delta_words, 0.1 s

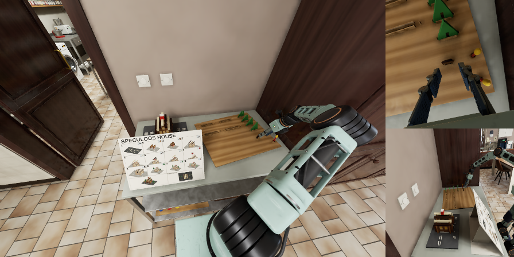R 508 660 619, -11 93 36, 95 0 30, 46. Base. Camera 742, 0 70 72, 100 0 0

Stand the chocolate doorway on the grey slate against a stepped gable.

R left 5 down 12 away 6 B500500500
